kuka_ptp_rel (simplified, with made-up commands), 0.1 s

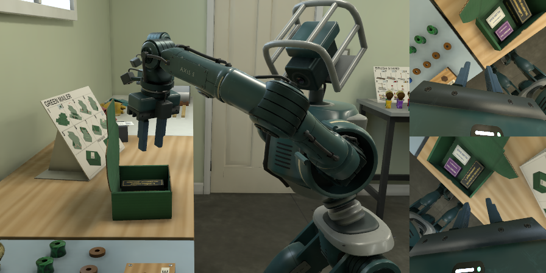R joints 113 41 -77 85 109 -107 -4, 479 -193 252, 10 20 -98, 82 -57 -3, 36. L joints 128 39 -102 87 121 -92 -5, 479 167 236, 10 -18 -98, -81 -59 3, 34. Torso joints 270. Base. Camera 462 1113 481, -11 -97 -23, -99 11 2

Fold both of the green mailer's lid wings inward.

R: PTP_REL {A1 0.33, A2 -0.39, A3 -0.83, A4 -3.06, A5 0.46, A6 -0.49, A7 -6.63}
L: PTP_REL {A1 -1.25, A2 -2.66, A3 0.65, A4 -4.46, A5 0.18, A6 -0.96, A7 -5.37}
